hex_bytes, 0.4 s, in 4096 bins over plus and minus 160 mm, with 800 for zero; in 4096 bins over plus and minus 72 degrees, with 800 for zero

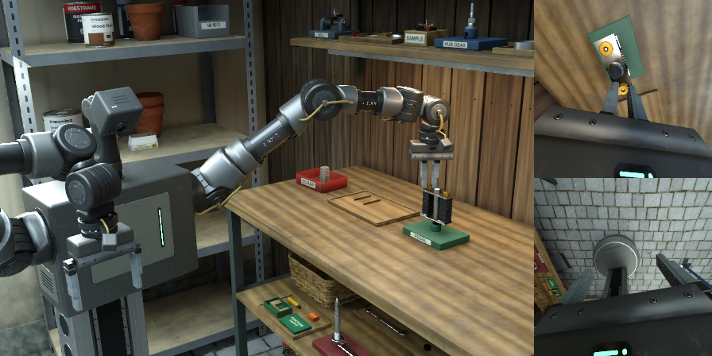R -318 523 974, 0 100 0, -76 0 -65, 110. L 434 524 1543, 0 100 0, -100 0 7, 16. Base. Camera 679, -1 30 95, 100 4 0

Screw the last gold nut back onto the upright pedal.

8008008008008008000007F98088087FC80055FB6D800800800
